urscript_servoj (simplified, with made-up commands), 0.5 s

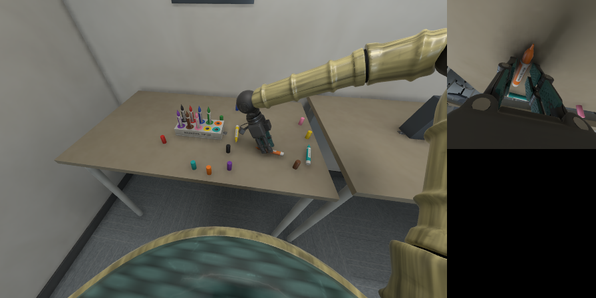R joints 122 23 53 111 -70 -90 -5, 633 -117 30, -11 -49 -87, 98 -21 0, 28. Torso joints 448. Base. Camera 130 11 517, 68 10 -72, 14 -99 0
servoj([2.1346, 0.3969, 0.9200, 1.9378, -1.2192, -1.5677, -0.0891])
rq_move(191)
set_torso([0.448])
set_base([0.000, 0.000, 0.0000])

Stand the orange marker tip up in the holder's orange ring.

servoj([2.1537, 0.3906, 0.9337, 1.9252, -1.1988, -1.5738, -0.0991])
rq_move(255)
set_base([0.000, 0.000, 0.0001])
